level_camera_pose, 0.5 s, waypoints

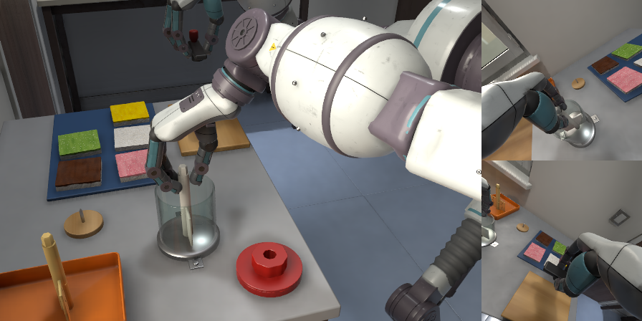R -94 372 983, 0 100 1, -97 0 -25, 22, tips 22 36 153, 30 77 154, 6 78 154. L -92 463 642, -4 100 2, 96 3 26, 14, tips 20 -40 154, 30 -75 155, 5 -74 154. Base. Camera 599, 0 56 83, 100 0 0
R476593496500600501403500475022t500500500i500500500m500500500 L477616411496600502596503526014t500500500i500500500m500500500 B500500500

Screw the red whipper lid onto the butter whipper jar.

R477593496500600501403500475007t502511497i500493498m500497499 L477602410500600500596500526030t501507500i500492500m500491500
